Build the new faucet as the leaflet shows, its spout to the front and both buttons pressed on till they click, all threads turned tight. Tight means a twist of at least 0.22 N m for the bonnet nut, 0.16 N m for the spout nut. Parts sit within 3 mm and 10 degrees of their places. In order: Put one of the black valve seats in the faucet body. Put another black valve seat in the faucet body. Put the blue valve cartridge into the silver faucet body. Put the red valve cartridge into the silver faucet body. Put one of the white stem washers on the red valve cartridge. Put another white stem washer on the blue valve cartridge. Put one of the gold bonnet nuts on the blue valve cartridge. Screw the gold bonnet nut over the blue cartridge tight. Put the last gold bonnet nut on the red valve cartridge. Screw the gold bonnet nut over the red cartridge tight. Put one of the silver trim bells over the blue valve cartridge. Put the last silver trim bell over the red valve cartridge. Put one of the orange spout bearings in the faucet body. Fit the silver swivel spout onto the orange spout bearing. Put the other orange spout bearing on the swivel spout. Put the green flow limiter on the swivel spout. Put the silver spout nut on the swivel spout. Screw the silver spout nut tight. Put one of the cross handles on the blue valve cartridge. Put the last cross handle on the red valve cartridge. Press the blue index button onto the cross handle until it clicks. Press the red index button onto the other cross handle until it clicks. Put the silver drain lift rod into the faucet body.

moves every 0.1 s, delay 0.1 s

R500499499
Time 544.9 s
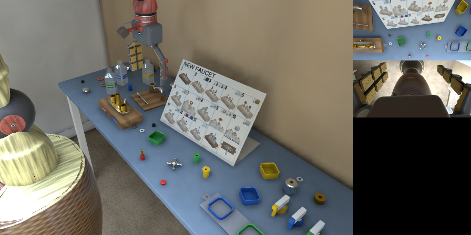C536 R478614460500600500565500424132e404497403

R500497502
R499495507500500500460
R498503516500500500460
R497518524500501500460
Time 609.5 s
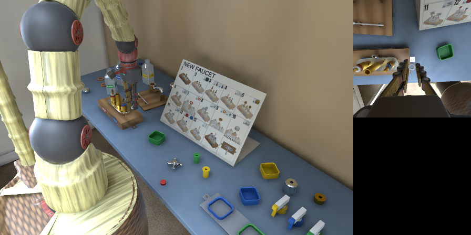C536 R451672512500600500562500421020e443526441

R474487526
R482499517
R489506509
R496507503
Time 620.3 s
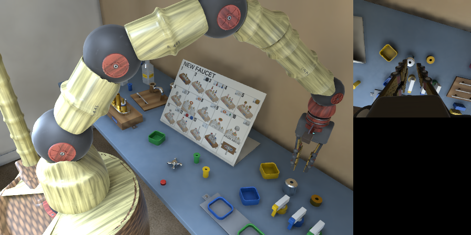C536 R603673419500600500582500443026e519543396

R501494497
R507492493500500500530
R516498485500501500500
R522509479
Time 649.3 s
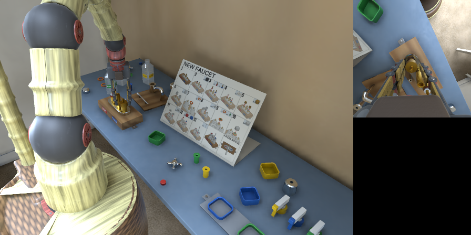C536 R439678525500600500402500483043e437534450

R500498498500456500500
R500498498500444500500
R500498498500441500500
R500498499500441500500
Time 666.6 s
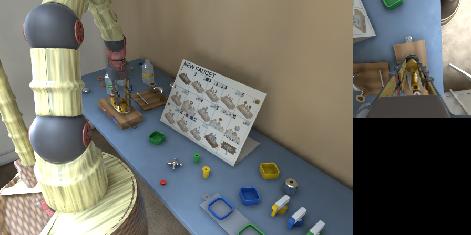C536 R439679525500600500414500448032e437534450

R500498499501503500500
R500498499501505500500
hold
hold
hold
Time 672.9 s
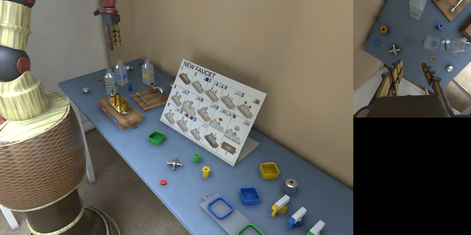C536 R412656634499600500476500403055e386535545

B501515499
hold
hold
hold
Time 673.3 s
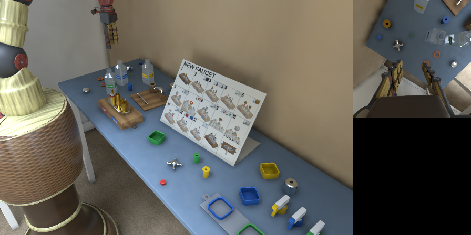C536 R409656640499600500475500403056e382535550

hold
hold
R505495502500497500500
R513491504500494500500
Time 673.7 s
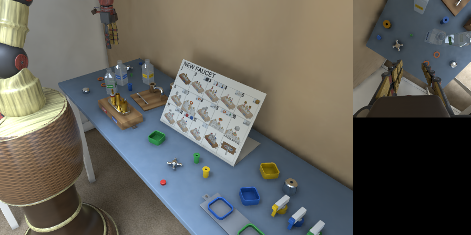C536 R409656639499600500476500403055e382536550

R525497508500489500500
R533509512500484500500
R538519514500480500500
R539521515501479500500
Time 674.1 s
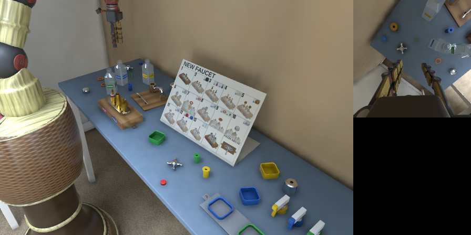C536 R417656643499600499490499401055e386540553

R538520514501479499500
R537521513501480499500
R536522513501480499500
R536524513501479499500
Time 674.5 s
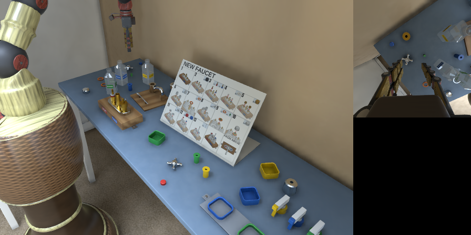C536 R433666649499600499519500402055e395553560

R534528512501479499500
R531530511501480499500
R526533509501480500500
R521533507501482499500
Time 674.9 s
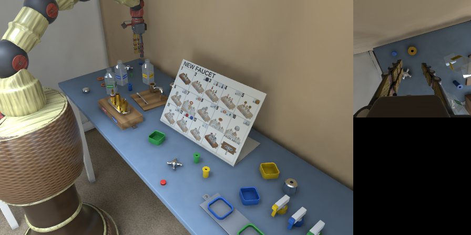C536 R447677655500600499546500411055e404570565

R513529503501488499500
R506521501501494499500
R501512499
R499507498
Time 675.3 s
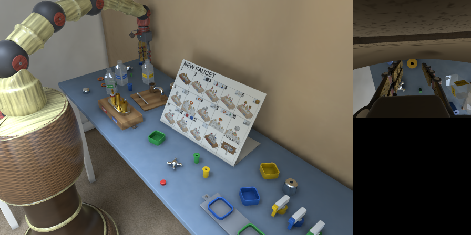C536 R453690657500600500561500421056e408583568

R499503498
hold
hold
hold
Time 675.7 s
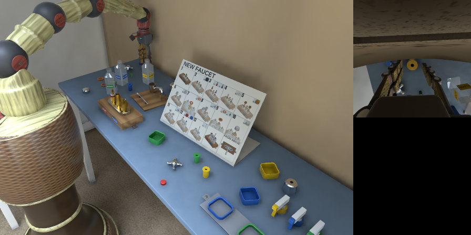C536 R453692657500600500562500421056e408585569

hold
R499504497500500500489
R499510496
R499514496
R499510498
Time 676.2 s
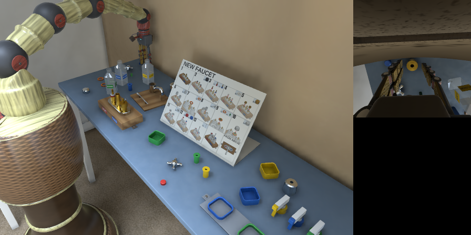C536 R453695657500600500562500421055e408587569

R499505498
hold
hold
R499497498500500500481
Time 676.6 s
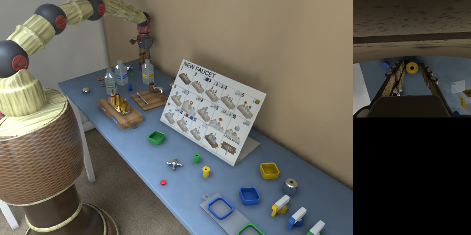C536 R453698657500600500562500421044e408589569

hold
hold
hold
hold
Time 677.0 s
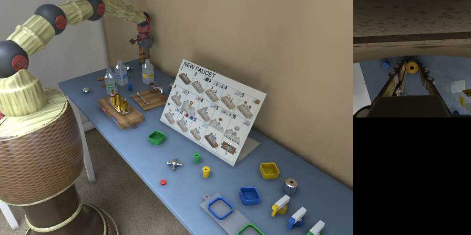C536 R453698657500600500562500421033e408589569

hold
R500496498
R500488497500500500490
R499478495
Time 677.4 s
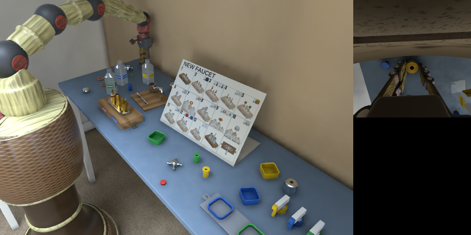C536 R453698657500600500562500421033e408589569

R497468490501494500500
R495463483500488500500
R494463477500483500500
R493467471499481501500
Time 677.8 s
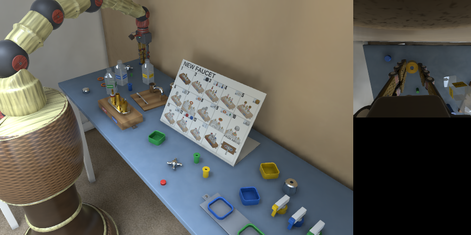C536 R452688654500600500568500426033e407577566

R492474466499480501500
R491478464499480500500
R490481463499480500500
R490483462499480500500
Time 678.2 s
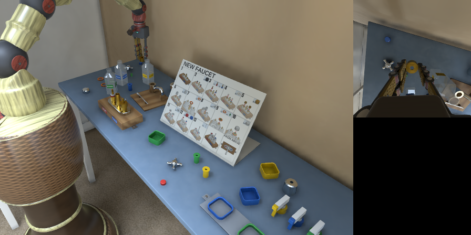C536 R449677642500600500585500447032e404559558

R490486461499480501500
R490488459499480501500
R490489459500480501500
R490490460500481500500
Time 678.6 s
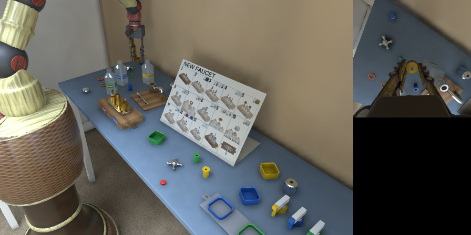C536 R445672627500600500596500473032e401545549

R489491459499481500500
R489491459499480500500
R490490460499480500500
R490491460499480501500
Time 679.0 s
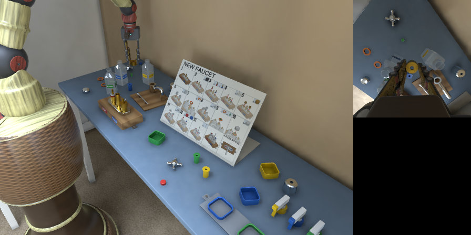C536 R441669611500600500600500500032e398534539

R490491460499480501500
R490491459500480500500
R490490459500480500500
R489491459499480500500
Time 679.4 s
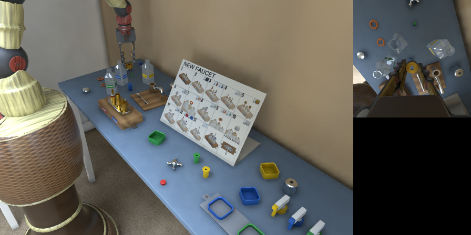C536 R437666595500600501596500528032e394526529

R489491460499480500500
R490491460499480500500
R490491460499480501500
R490491460499481501500
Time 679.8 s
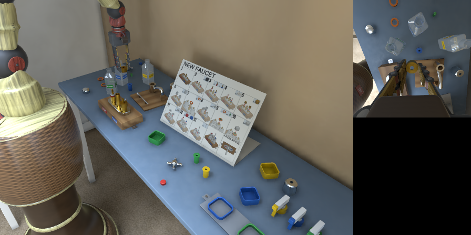C536 R433663579501600500584499554032e390519518

R489492459499481500500
R490492459500480500500
R490493459500480500500
R490496460499480500500
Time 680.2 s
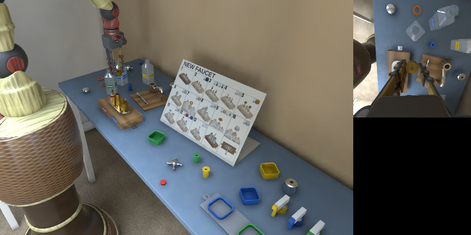C536 R429661563500600500566499575032e385513507

R490503462499481500500
R491510466499482500500
R494514475499487501500
R497515485499492500500
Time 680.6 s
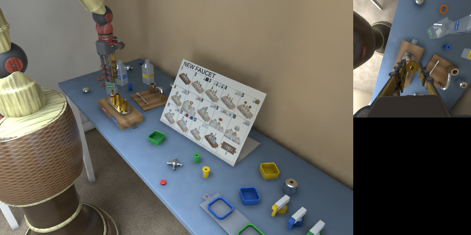C536 R425662549500600500544499590032e381510499

R499512494500497500500
R499508497
R499502499
hold
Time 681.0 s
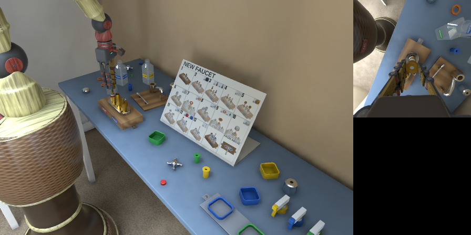C536 R424667545500600500538500593032e383512500

hold
R500498498
hold
R500502499
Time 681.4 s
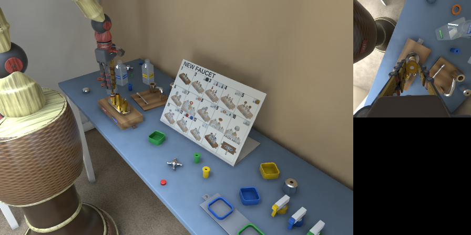C536 R424668545500600500538500593032e383512500

R500507499
R501511499
R501511500
R501510500
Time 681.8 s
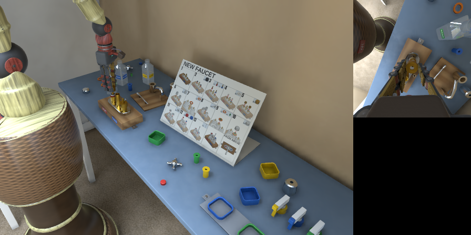C536 R424671545500600500538500593032e385514502

R500507499501499500500
R500506498
R500507498
R500509499
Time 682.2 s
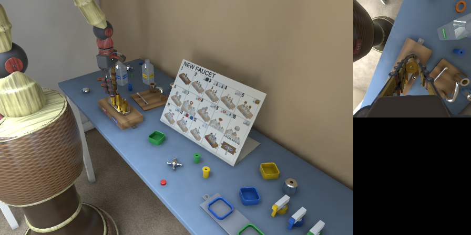C536 R424675545500600501537500593032e387516504

R500509499
R499507499
hold
hold
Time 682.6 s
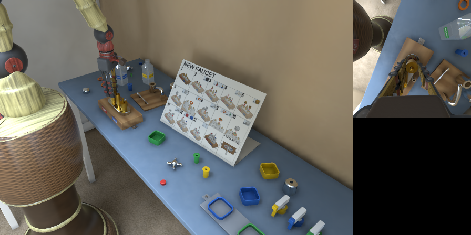C536 R424678545500600500537500593032e389518507

hold
R500500499500523500500
R500500498500545500500
R500500498500558500500
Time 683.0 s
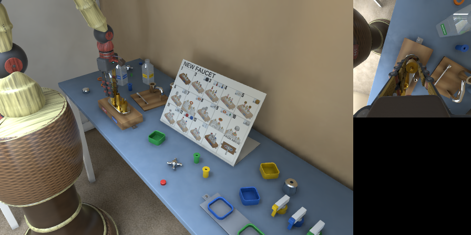C536 R424678545500600500554500584032e389518507

R499500498500559500500
R499500498500560500500
R499500499500559501500
R499500499500559501500
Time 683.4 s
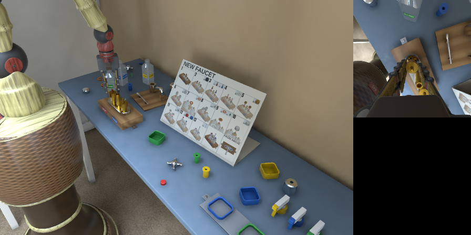C536 R424678545500600500598500519032e389518507

R499500499500559500500
R499500499500560500500
R499500499500560500500
R499500499500559500500
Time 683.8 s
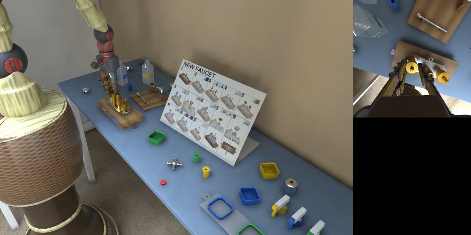C536 R424678545500600500581500442032e389518507

R499500499500559500500
R499500499500559500500
R499500499500560500500
R499500499500560500500
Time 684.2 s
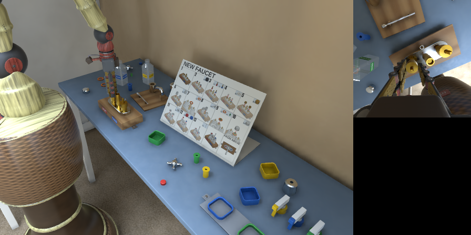C536 R424678545500600500514500401032e389518507

R499500499500559500500
R499500500500559500500
R499500500500559500500
R499500500500559500500
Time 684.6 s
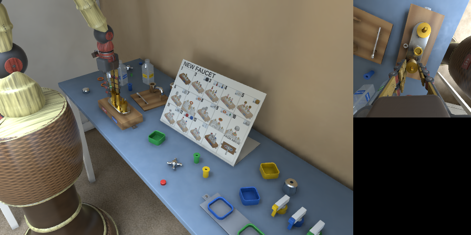C536 R424678545500600500438500422032e389518507

R499500500500559500500
R500500500500560500500
R500500500500560500500
R500499499500559500500
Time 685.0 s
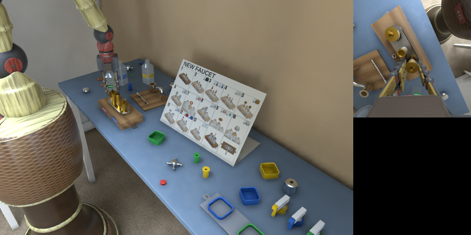C536 R424678545500600500400500492032e390518507

R500500499500555500510
R500500499500537500506
R500500499500516500500
hold
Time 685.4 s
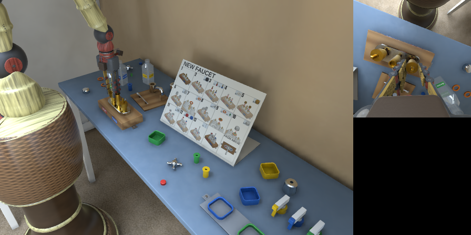C536 R424679545500600500414500551033e390518507

hold
hold
R499498498501496500500
R499498498501477500500
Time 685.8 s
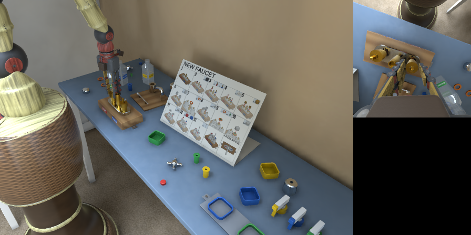C536 R424679545500600500414500551039e390518507

R500498499500456500500
R500498499500444500500
R500498499500441500500
R500499498500441500500
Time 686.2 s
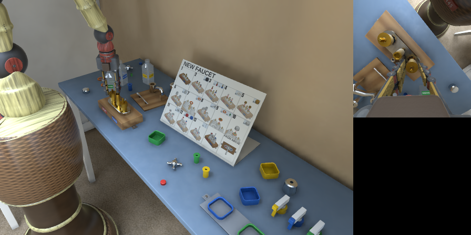C536 R424679545500600500400500495039e390518507

R500499498500441500500
R500499499501441500500
R500498499501441500500
R500498499500441500500
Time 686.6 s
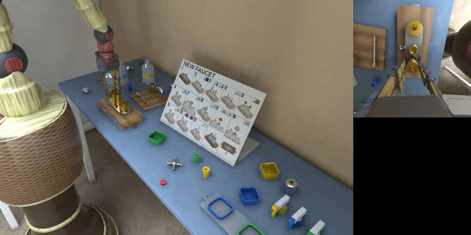C536 R424679545500600501436500423039e390518507

R500498498500441500500
R500499499500441500500
R500499498500441500500
R500499499500440500500
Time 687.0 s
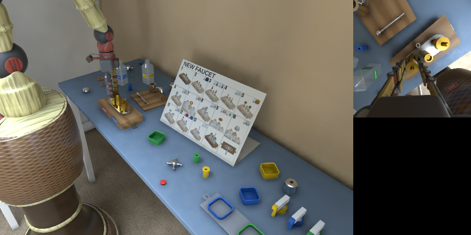C536 R424679545500600500512500401039e390518507

R499498499500440500500
R500498499500441500500
R500498498500441500500
R500499498500441500500
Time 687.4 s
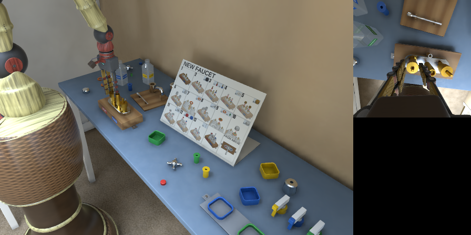C536 R424679545500600500581500442039e389518507

R500499499500441500500
R500499499500441500500
R500498499501441500500
R499499498501441500500
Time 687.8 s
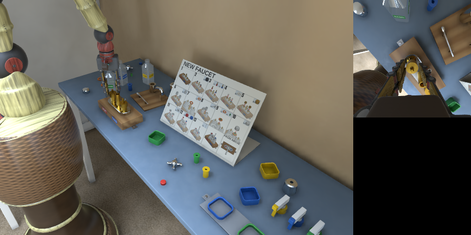C536 R424679545500600500598500520039e390518507

R499499498500441500500
R500499499500440500500
R500498499500440500500
R500498499500441500500
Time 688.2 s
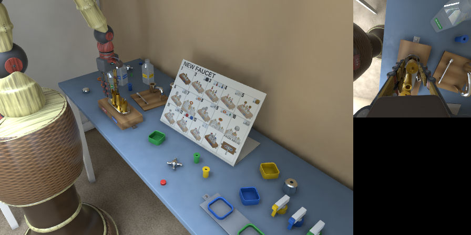C536 R424679545500600500552500586039e390518507

R500498498500441500500
R500499499501441500500
R500499499501445500500
R500499498500464500500
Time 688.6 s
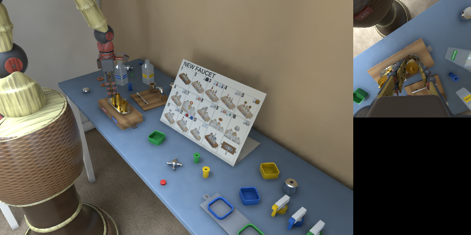C536 R424679545500600500473500596039e390518507

R500498498500485500500
R499498499500497500500
R499498499500500500462
hold
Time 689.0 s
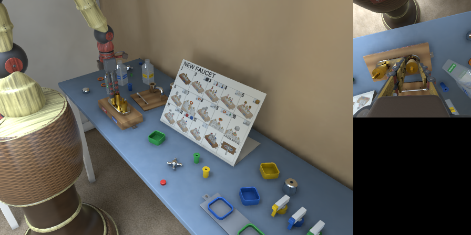C536 R424679545500600500452500588039e390518507

hold
hold
hold
hold
R500499499
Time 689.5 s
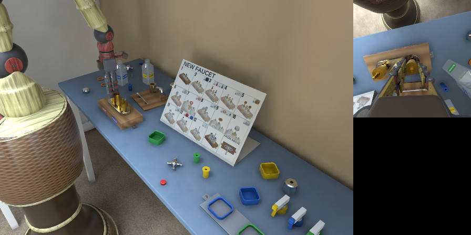C536 R424679545500600500452500588033e390518507

hold
hold
hold
hold
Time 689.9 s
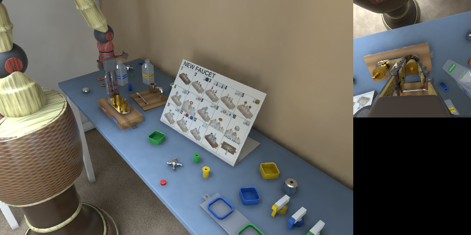C536 R424679545500600500452500588033e390518507

hold
R500499499501523500500
R500499499500545500500
R500499499500558500500
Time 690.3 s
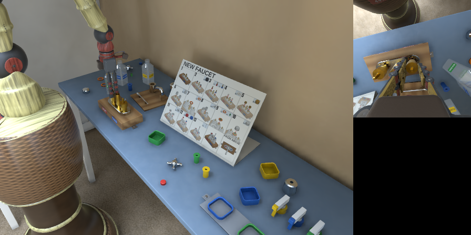C536 R424679545500600500461500592032e390518507

R500499499500559500500
R500499499500559500500
R500499499500559500500
R500499498500559500500
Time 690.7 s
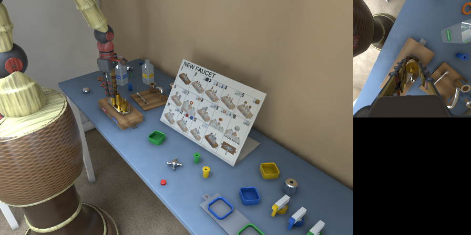C536 R424679545500600500540500592032e390518507

R500498498500559500500
R499498498500559500500
R499498498500559500500
R499498498500560500500
